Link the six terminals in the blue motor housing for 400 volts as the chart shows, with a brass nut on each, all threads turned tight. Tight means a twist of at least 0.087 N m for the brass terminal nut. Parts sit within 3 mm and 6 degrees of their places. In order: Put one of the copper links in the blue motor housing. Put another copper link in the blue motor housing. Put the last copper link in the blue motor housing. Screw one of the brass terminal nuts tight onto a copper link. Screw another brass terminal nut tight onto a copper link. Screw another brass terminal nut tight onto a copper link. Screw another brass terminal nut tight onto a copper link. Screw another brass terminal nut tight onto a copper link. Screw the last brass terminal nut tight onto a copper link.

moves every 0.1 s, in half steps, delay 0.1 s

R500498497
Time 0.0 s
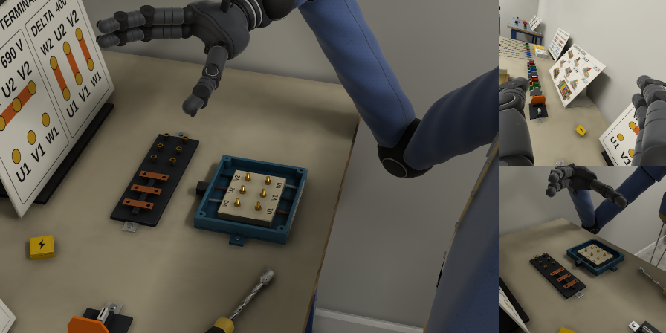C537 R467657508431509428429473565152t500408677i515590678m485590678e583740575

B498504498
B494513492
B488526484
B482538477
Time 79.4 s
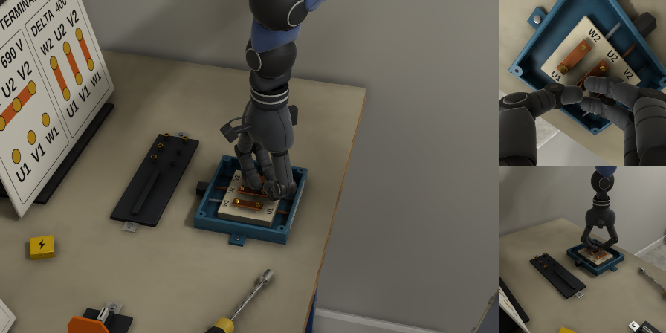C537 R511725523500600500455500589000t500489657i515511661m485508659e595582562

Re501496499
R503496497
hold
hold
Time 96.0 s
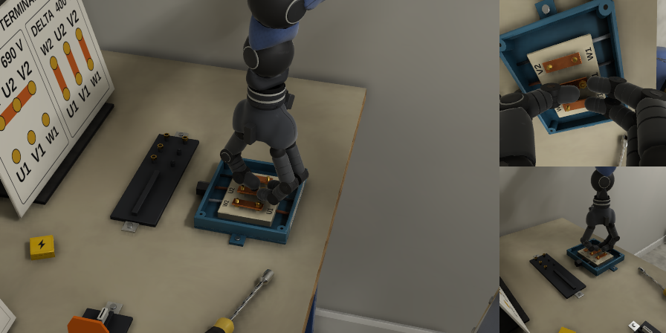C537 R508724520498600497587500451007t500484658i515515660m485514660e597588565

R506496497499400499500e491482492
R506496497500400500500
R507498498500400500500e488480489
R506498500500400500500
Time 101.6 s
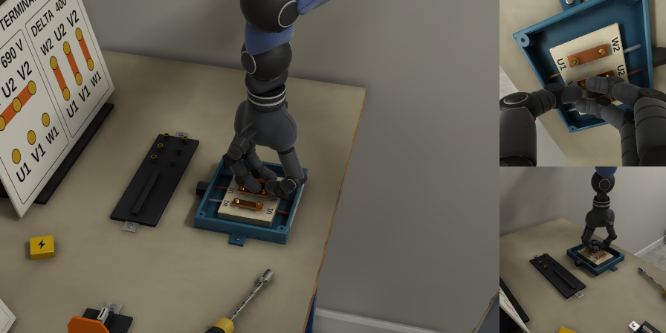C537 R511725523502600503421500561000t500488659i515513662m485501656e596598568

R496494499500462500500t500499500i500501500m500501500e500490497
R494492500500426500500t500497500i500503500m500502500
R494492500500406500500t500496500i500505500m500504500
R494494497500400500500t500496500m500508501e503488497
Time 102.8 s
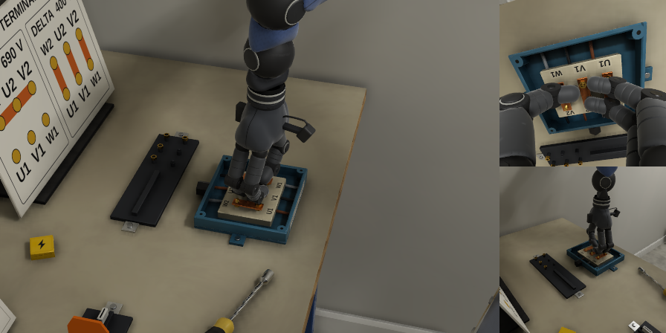C537 R507724523496600502456500410007t500485659i515515660m485513660e597590566

R500498492500400500500
R500498492500400500500e503492497
R503498491500400500500
R503496491499402499500e498488496
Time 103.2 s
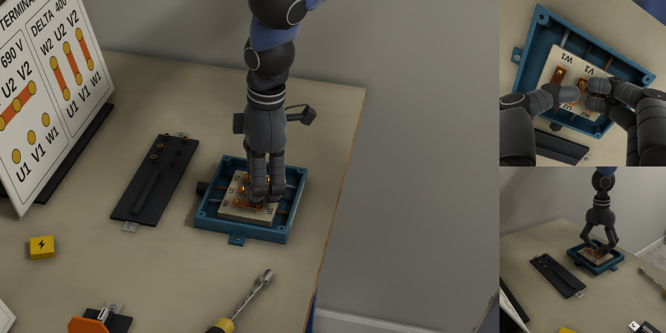C537 R507724522496600499526501404007t500485659i515515660m485514660e597588565

R504496493499400499500e497482494
R504496493499400501500e493484490
R505498494500400500500e494484492
R506496497500402500500e494482492
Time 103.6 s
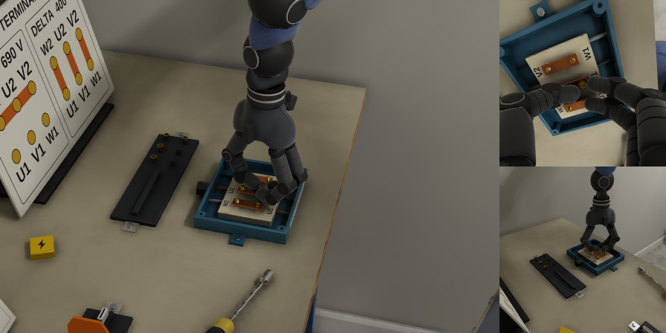C537 R508724520498600496584500445007t500485659i515515660m485514660e596584563

R506498497500402500500
R506498497500402500500e488482489
R507498498500402500500
R507496498500400500500e485476486
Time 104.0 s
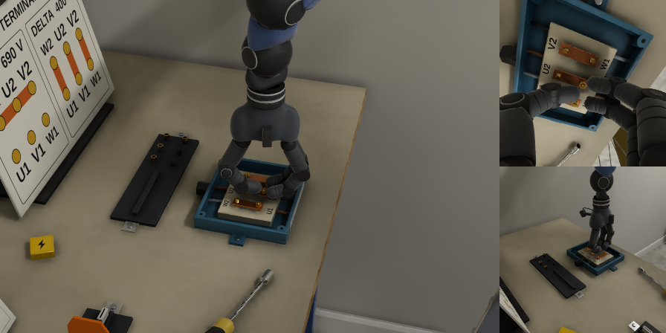C537 R510724520501600496599500514007t500485659i515515660m485514660e593579560

R506496500499402499500
R504496501499400499500e483476484
R504500501500400500500
R503502503500396500500e483478484
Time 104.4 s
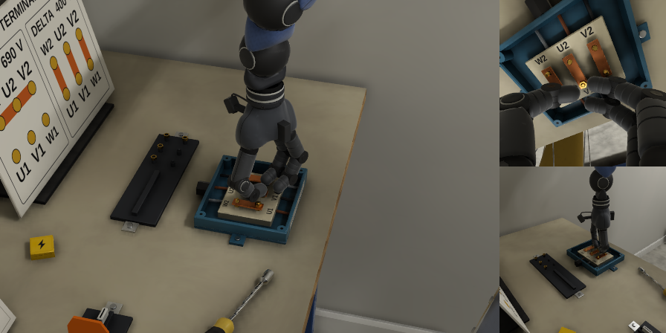C537 R511724521504600497566500575007t500485659i515515660m485514660e590574557

R503502503500406500500e493506502
R501502501500424500500e515542528
R501502501500452500500e519552532
hold
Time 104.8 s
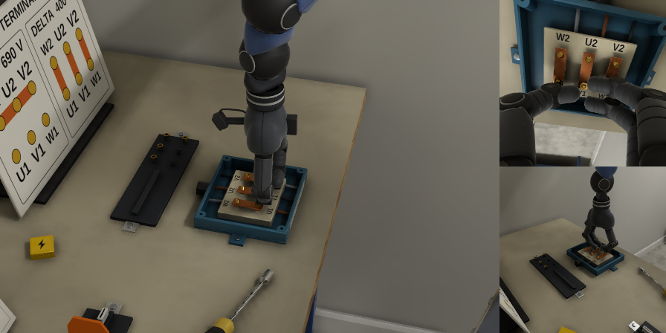C537 R511725522504600500510500600007t500485659i515515660m485514660e589575557

R500496497500496500500
hold
Rt500502500i500498500m500499501
Rt500505500i500495500m500495501e502512507
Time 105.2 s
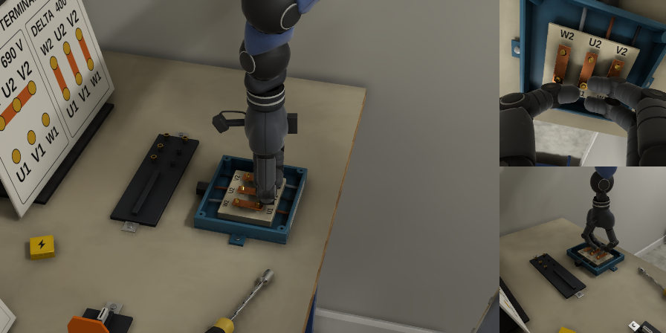C537 R511725522504600500505500600007t500485659i515515660m485514660e590578559

R499498499500504500500i500495500m500495500e503524511
R500498497500506500500t500505500i500499500m500494500e509526514
R500498497500508500500t500503497i500496498m500497498e510532515
R498498496500526500500t500509493i500492495m500494496e516556526
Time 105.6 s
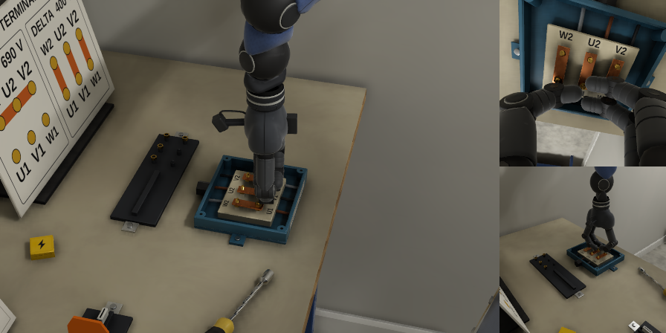C537 R511725522504600499508500600000t500488660i515513661m485508660e591581560

R498498496501552501500t500513489i500487492m500491493e522560529
R498498493501574501500t500514489i500486491
R498498493501590499500t500516490i500484492m500493497
R496498493501598499500
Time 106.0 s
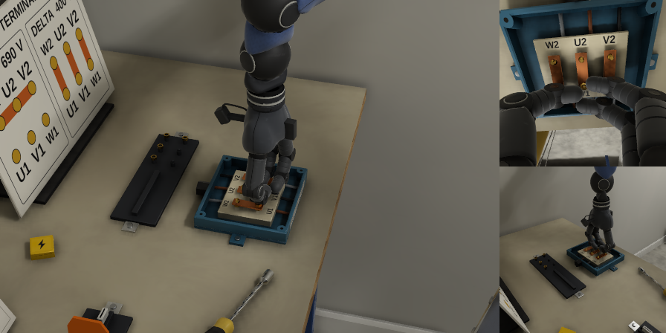C537 R511725521503600498547500588000t500489659i515513661m485502655e595590565

R497498494500600500500i500484491e516528512
R497500494499600501500t500516489i500482490m500495497
R496500496500600500500
R496500496500600500500e513524509
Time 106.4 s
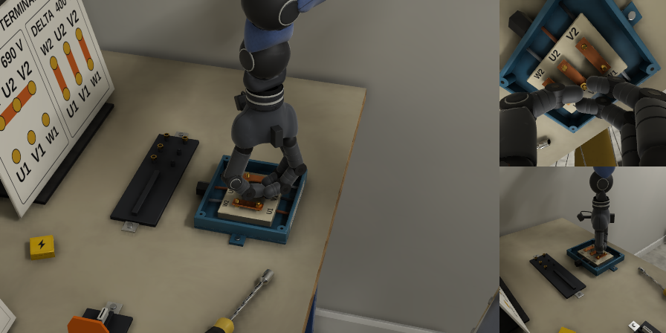C537 R510725520501600496593500536000t500489659i515514661m485501656e597595567

R497500497500600500500
R497500497500600500500
R497500497500600500500e510520507
R497500497500596500500e504500501
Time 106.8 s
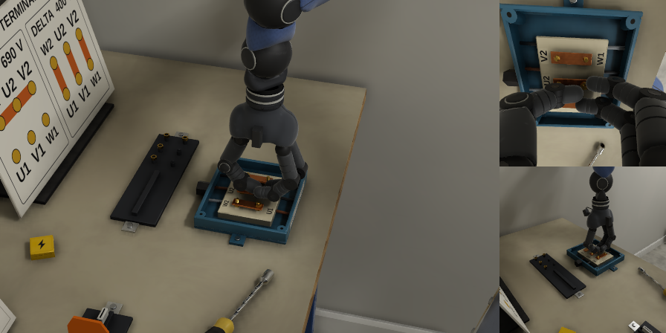C537 R508725521498600496594500465000t500489659i515514661m485501656e599600569

R499500499500594500500
R499500499501594499500e500510503
R499500499501596499500
R499500499501598501500
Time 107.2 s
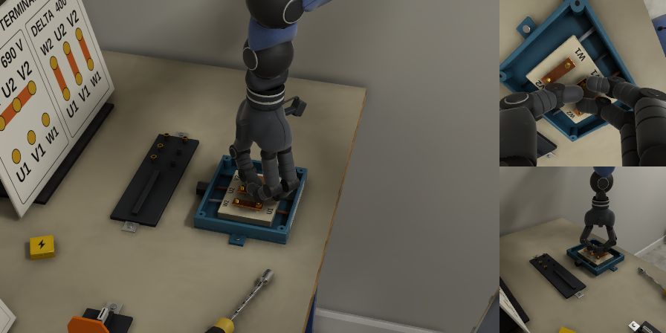C537 R507725522496600498550500414000t500489659i515513662m485501656e600600569

R500500497501600501500e502516504
R501500499500600500500
R501500499500600500500
R501500499500600500500e496514502
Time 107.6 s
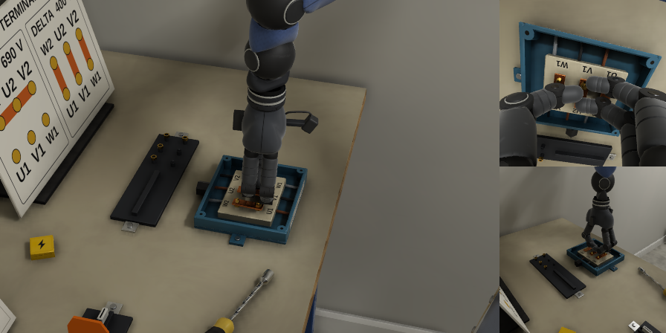C537 R508725523496600501481500402000t500489660i515513662m485501656e600603570

R501500499500600500500
R503500497500600500500
R503500497503600500500e494514503
R503500497503602500500
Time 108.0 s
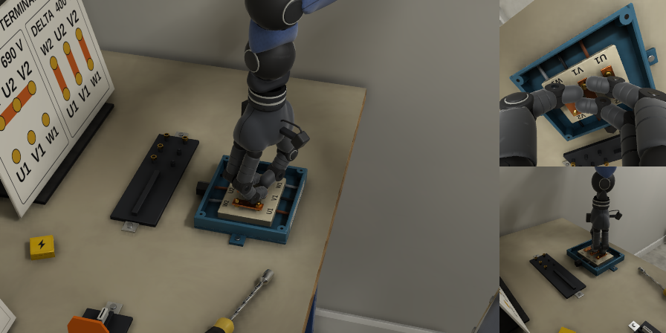C537 R509725524497600503421500438000t500489660i515513662m485501656e600605571

R501500496500602500500e490512499
R501500496500600500500
R503500494500598500500e494512500
R503500494501596501500e497504500
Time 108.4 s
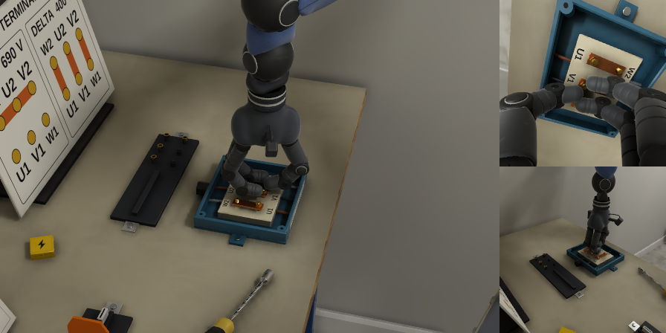C537 R510725524500600504400500506000t500489660i515513662m485501656e599607571

R500500494500586500500e491470492
R500500494501568499500e486462489
R498500496501538499500
hold
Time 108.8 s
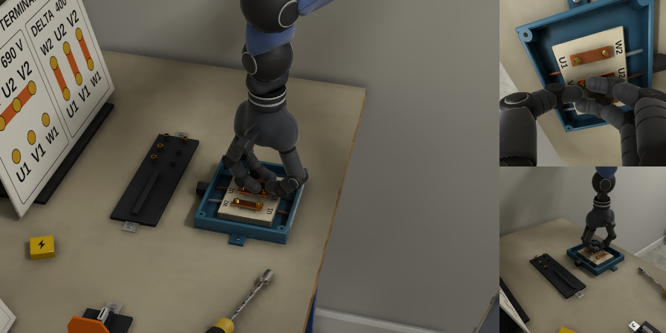C537 R511725523502600504418499558000t500489660i515513662m485501656e597603569

hold
Rt500515489i500483490
R497498497t500508496i500492496m500498499
R497496497500494500500t500499500i500501500m500501500
R496494499500462500500t500498500i500502500m500502500e500490497
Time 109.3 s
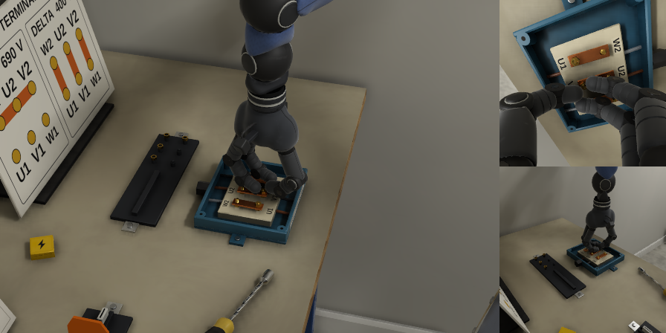C537 R511725523502600504420500559000t500489660i515513662m485501657e597602569

R494490500499428499500t500497500i500504500m500503500
R493490499499408499500t500496500i500505500m500504500e501484496
R494494497500402500500t500496499i500503499m500509501e503488497
R494498497500400500500t500498499i500499499m500509502
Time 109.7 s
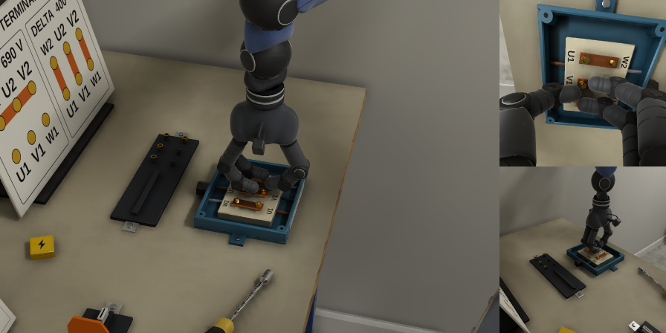C537 R509724524501600504401500512003t500485660i515517661m485505657e597599568

R496498496500400500500t500500499i500497499m500507503e504492498
R496498496500400500500m500504502
R494496495500402500500e508490500
R496498493500400500500e508492500
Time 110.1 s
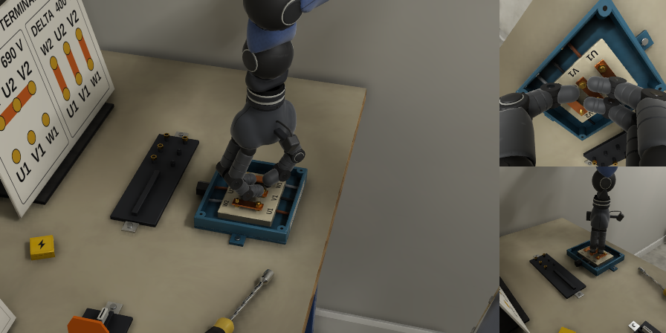C537 R508724523498600504417500444007t500484659i515515660m485513659e597597568

R497498492500400500500m500501501e508490500
R497496492500402500500e510490501
R498496493500400500500e508488500
R500498492500400500500
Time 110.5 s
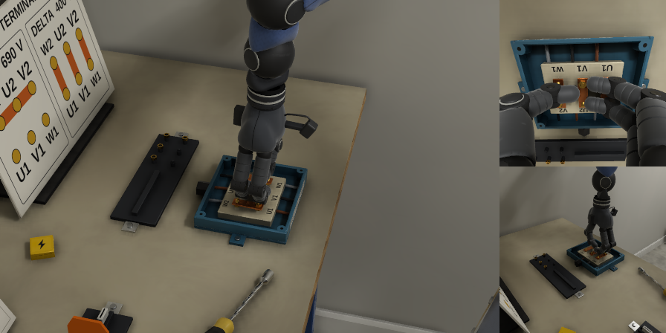C537 R507724522496600501475500403007t500484659i515514660m485514660e598594567

R501498490500402500500
R503498491499402499500e500490497
R504498493499402499500e497484494
R504496493500400500500e497486494
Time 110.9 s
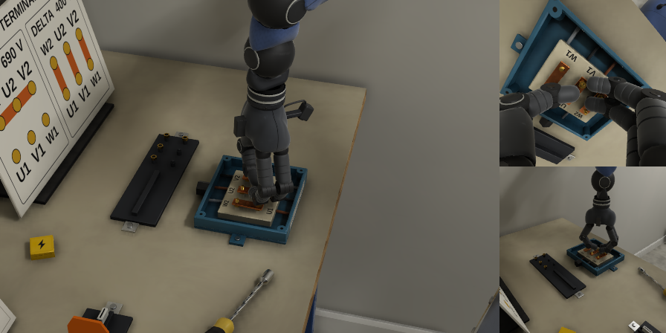C537 R508724521497600498544500410007t500484659i515514660m485514660e598592566

R504496493499402501500e497490494
R505498494499400501500e496488493
R504498496500400500500e493484493
R506496497500400500500
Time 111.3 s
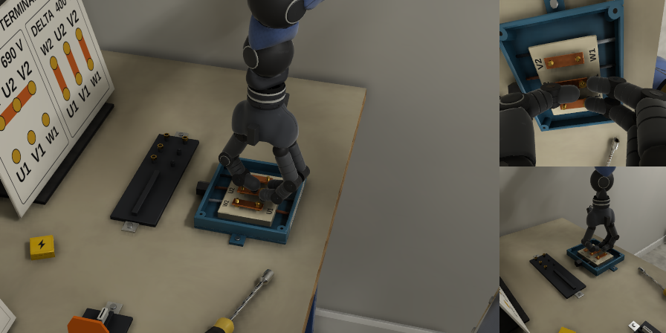C537 R509724520498600496592500462007t500484659i515514660m485514660e597588565

R506496497500402500500e490482490
R507498498500402500500
R507498498500402500500e487478488
R506496500500402500500
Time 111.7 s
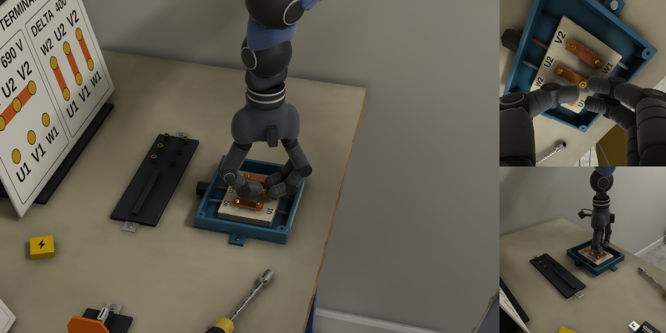C537 R510724520501600496595500531007t500484659i515514660m485514660e594583563

R504496501500400500500e485478486
R504498501500400500500
R503500503500402500500e483480486
R503504503499408499500e492506500
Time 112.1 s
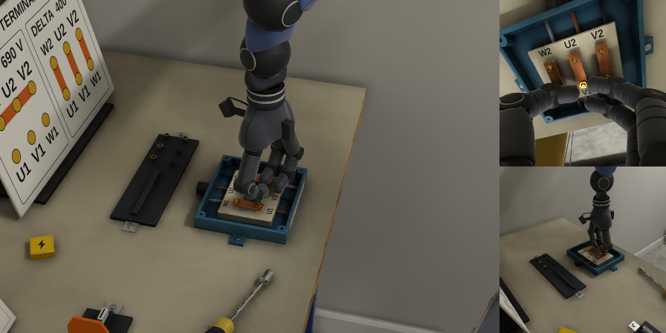C537 R511724521503600498550500586007t500484659i515514660m485514660e591578559

R501504501499422499500e511544524
R501504501500448500500e516558529
R501500501501478501500
hold
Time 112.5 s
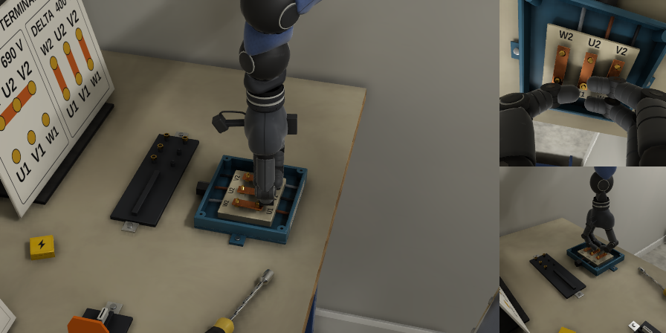C537 R511726522504600500505500600007t500484659i515514660m485514660e592583562

hold
R498496496t500501500i500499500m500499500
Rt500505500i500495500m500495500e506514508
R500498497500504500500t500505500e507526512
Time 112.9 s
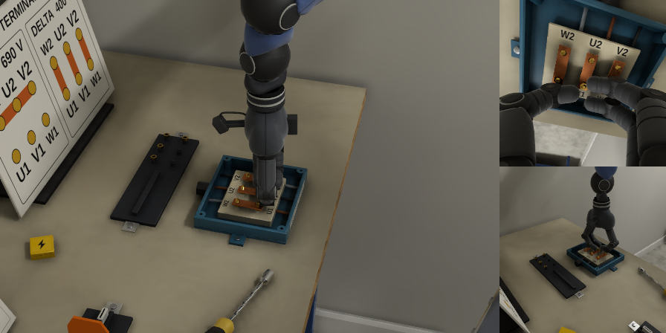C537 R511725522504600500505500600006t500485659i515514660m485513660e592584562

R501498499500508500500t500505500i500499500m500495500e509532514
R501498496500512500500t500500499i500498499m500500499e507532512
R501498496500530500500t500505495i500494496m500497497
R500498494500550500500t500511492i500489494m500493495
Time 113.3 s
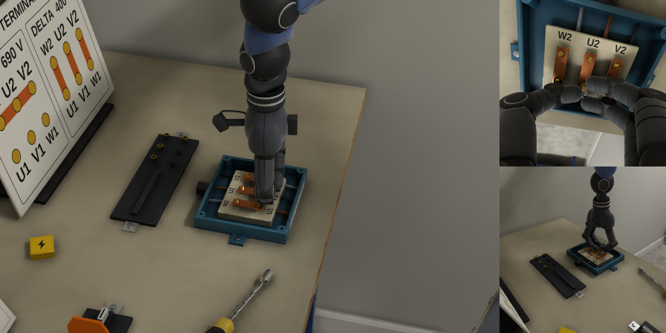C537 R511725522504600500512500599001t500488659i515513661m485509660e594589564

R498498493500574500500t500515490i500486492m500489494
R497498492501592499500m500492496e512520511
R497500492500600500500t500516489i500484491m500494497e510526510
R497500494500600500500m500495498e516526512
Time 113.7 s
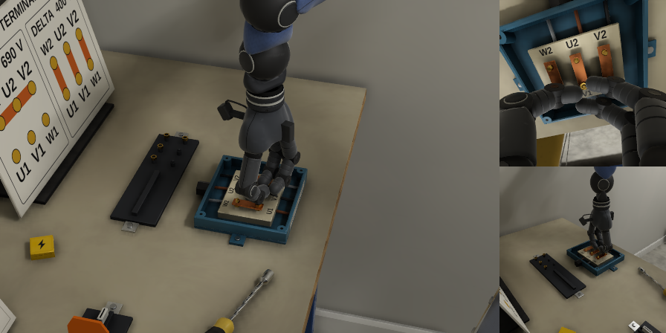C537 R511725521503600498563499578000t500489659i515513661m485502656e595593566

R497500494500600500500t500515490
R497500494500600500500i500483491
R496500496500598500500e514526511
R497500497500596500500
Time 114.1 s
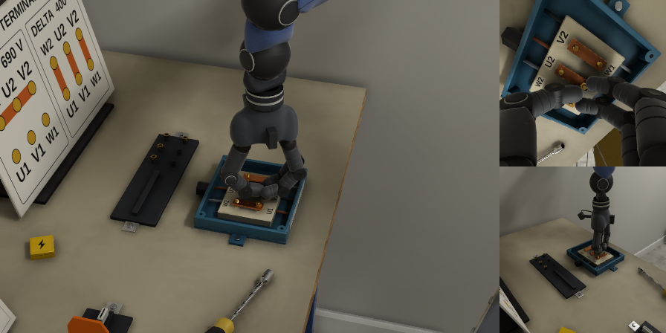C537 R509725520501600496598500517000t500489659i515513661m485501656e597597568

R497500497500594500500e511508505
R497500497500594500500e509502503
R497500497501596501500
R499500499501596501500e510518507
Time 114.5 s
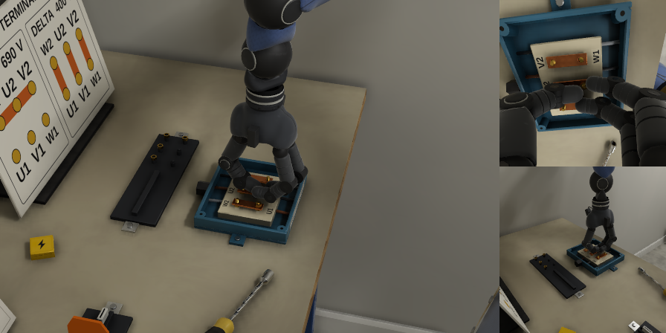C537 R508725521498600496587500451000t500489659i515513661m485501656e599599569

R499500499500598500500
R499500499500598500500
R500500500500600500500e506518505
R500500500500600500500
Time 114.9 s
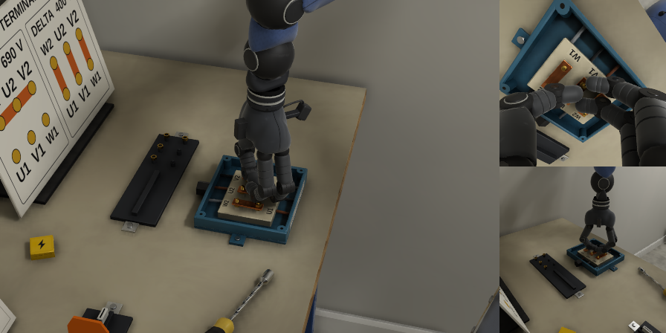C537 R507725522496600499535500406000t500489659i515513661m485501656e600602570

R500500500500600500500
R501500499500600500500e496516502
R501500499500598500500
R503500497501598499500
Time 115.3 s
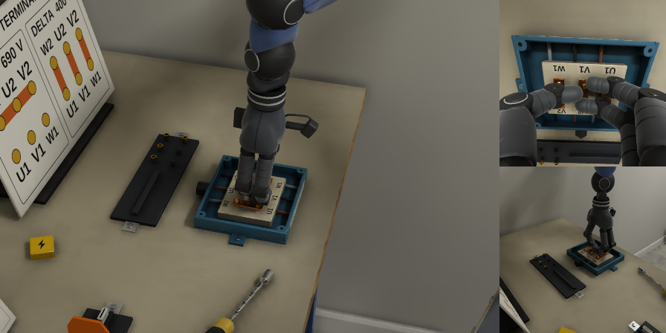C537 R508725523496600501464500407000t500488659i515513662m485501656e600605571

R504502498503598500500e493514502
R504500496503598500500
R504500496501600501500e494510500
R504500496500592500500e489492495
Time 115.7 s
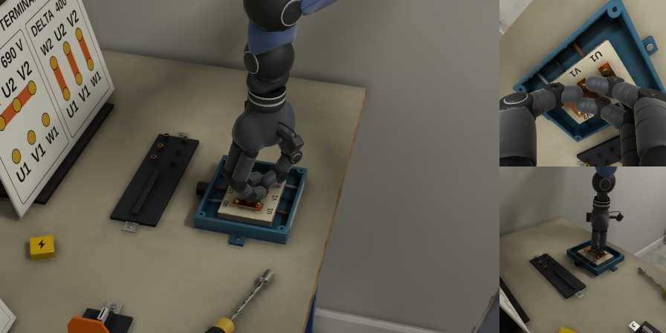C537 R509725524498600504412500452000t500488660i515513662m485501656e599606571

R503500494500578500500e483462486
R501500493501562499500e486464489
R500500494500546500500
R500500494500528500500
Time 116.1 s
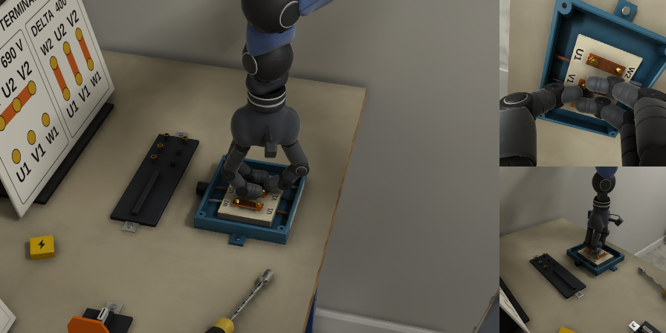C537 R510725524500600505400500502000t500488660i515513662m485500656e597601569

R498500496500514500500
R497500494
hold
hold
R497498494496500502500t500509495i500491496m500498499
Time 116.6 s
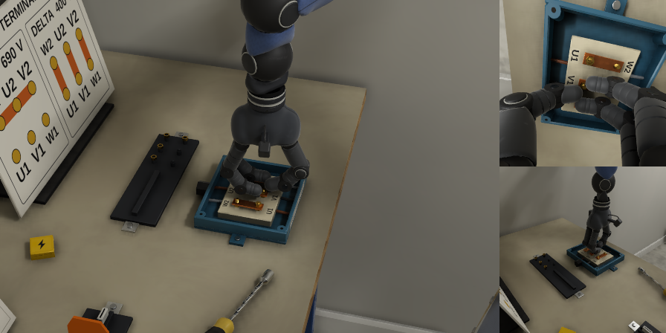C537 R510725524501600504401500511000t500488660i515513662m485500656e597601569

R496496499493496502500t500500499i500499500m500499500
R489488506494476500500t500498500i500501500m500502500e511496502
R476480516497454500500t500497500i500503500m500503500e498484496
R464478529500432500500t500496500i500505500m500505500e490480493
